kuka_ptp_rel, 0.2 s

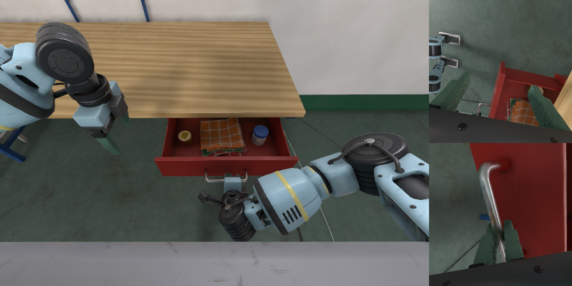R joints 95 16 -122 112 3 -90 31, 446 -50 700, 78 2 -62, 62 0 78, 12. L joints 102 49 -68 112 84 -104 -29, 471 237 919, -1 0 -100, 100 0 -1, 85. Torso joints 385. Base. Head 0 55. Camera 193 0 1277, 57 0 -82, 0 -100 0

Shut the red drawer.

R: PTP_REL {A1 0.67, A2 0.33, A3 0.92, A4 -2.18, A5 0.77, A6 2.74, A7 -1.09}
R: GRIP(8.7)
